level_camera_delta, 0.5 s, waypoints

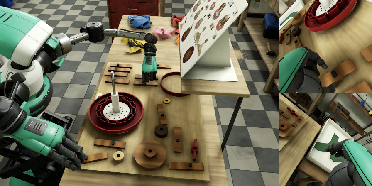R -208 504 344, 0 100 0, 99 0 -10, 96, tips 15 -12 123, 21 106 124, 4 106 125, -13 107 122, -28 104 102. L 27 789 996, 0 100 0, 12 0 99, 24, tips 15 -20 124, 15 -74 125, 6 -43 74, -10 -40 66, -21 -39 59. Base. Camera 826, -1 66 75, 100 1 0

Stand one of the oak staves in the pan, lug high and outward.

R500500500 L500510500500500500501t500500500i500501500m500500500r500500500l500500500 B500500500
